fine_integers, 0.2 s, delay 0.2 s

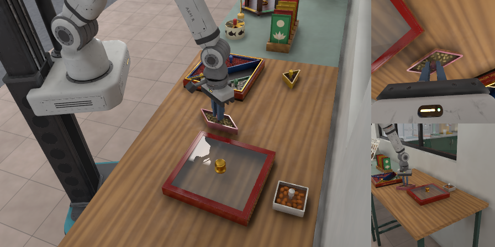R 492 -174 47, 1 0 -100, -53 85 0, 15. Camera 442 -987 741, -5 75 -66, 100 -1 -9
49241,-17427,4652,-8572,30164,-28,1456

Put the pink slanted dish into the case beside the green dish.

49695,-16478,6638,-7805,30376,-23,0
